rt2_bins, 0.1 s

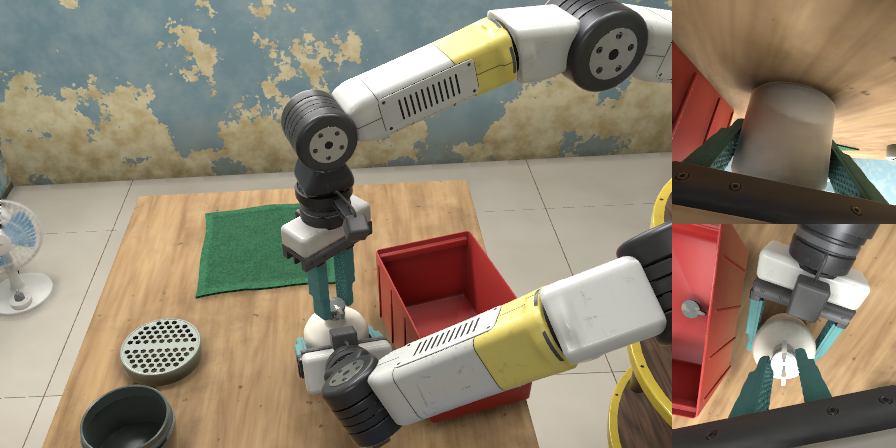R 765 82 132, 0 0 -100, 75 66 0, 29. L 767 71 45, 15 -85 -50, 98 17 0, 89. Camera 723 835 797, 3 -81 -58, -100 0 -6

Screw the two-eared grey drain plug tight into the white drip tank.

0 128 128 128 128 128 88 254 128 128 128 128 128 128 63
